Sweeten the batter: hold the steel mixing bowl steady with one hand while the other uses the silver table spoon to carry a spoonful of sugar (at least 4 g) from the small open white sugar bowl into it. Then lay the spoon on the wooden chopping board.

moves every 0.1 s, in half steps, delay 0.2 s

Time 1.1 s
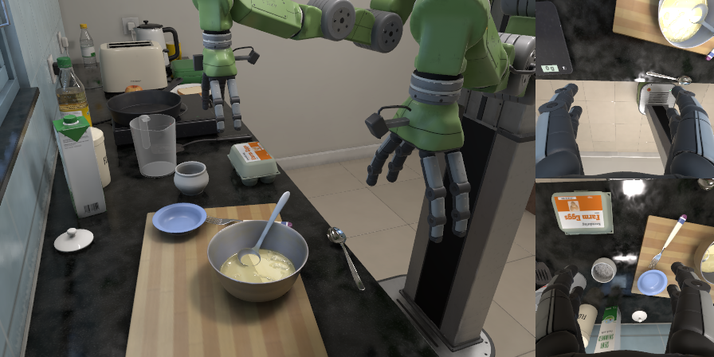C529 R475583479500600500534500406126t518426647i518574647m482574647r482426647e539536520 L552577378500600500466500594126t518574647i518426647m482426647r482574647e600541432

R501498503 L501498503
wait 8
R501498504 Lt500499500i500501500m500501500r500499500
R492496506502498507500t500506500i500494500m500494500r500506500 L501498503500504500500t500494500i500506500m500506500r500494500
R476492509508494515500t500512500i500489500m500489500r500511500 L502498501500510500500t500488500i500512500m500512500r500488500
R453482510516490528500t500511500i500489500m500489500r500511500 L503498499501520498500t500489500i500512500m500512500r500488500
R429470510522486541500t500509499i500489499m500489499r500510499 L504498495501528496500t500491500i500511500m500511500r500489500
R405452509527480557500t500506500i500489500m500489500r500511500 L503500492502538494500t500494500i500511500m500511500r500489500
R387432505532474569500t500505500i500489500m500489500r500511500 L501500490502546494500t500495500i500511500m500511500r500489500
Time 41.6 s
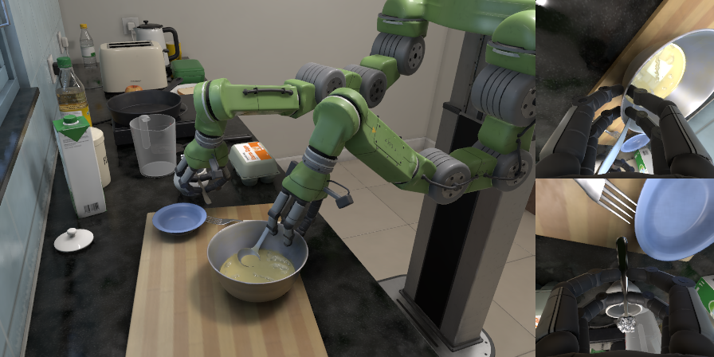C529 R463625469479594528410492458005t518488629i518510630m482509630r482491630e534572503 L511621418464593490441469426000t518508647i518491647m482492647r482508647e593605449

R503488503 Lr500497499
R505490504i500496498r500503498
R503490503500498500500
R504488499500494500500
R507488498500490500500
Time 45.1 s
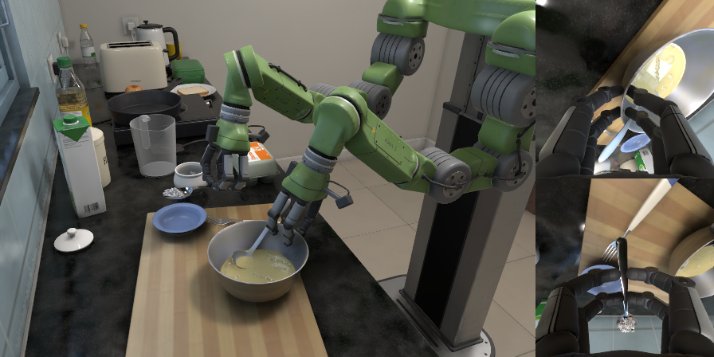C529 R477612444481595477558492419005t518488629i518510630m482509630r482491630e541586506 L511621418464593490441469426000t518507647i518491647m482492647r482508646e594604450

R513498487501464498500
R511498487501462498500
R513498487500462500500
R513500487500464500500t500502499i500495497m500496497r500502499
R515502486500464500500
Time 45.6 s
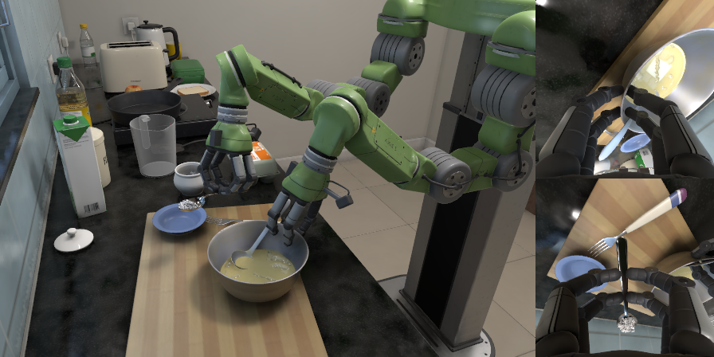C529 R480612440490596473580492440005t518488629i518510630m482509630r482491630e539583505 L511621418464593490441469426000t518507647i518491647m482492647r482508646e594604450

R515500486500464500500
R515502488500464500500
R515502488500464500500
R515502488500464500500
R515502486501464503500
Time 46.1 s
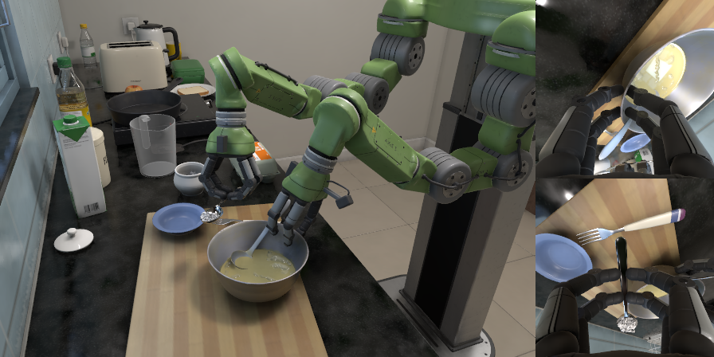C529 R484613436500596472596492472005t518488630i518509630m482509630r482491630e537580503 L511621418464593490441469426000t518507647i518491647m482492647r482508646e594604450

R513502487501466504500
R511502487502468507500
R506498489503472511500
R502494488501476517500
R497490489501478523500
